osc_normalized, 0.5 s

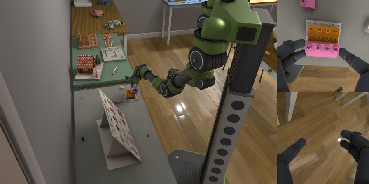R 391 -475 688, 50 -50 -71, 0 -82 57, 71, tips 0 -44 145, 12 44 146, -12 44 146. L 561 -218 803, 22 12 -97, 46 -89 -1, 61, tips 0 38 138, 12 -40 140, -12 -40 139. Base. Camera 115 1151 1843, 23 -78 -59, -96 -28 0

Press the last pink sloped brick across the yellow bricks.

[0.000, 0.000, 0.000, 0.000, 0.000, 0.000, -0.12, 0.000, 0.000, 0.000, 0.000, 0.000, 0.000, 0.000, 0.000, 0.000, 0.000, 0.000, 0.000, 0.000, 0.000, 0.000, -0.11, 0.000, 0.037, 0.032, 0.000, -0.017, 0.024, 0.000, -0.017, 0.032, 0.000, 0.000, 0.000]
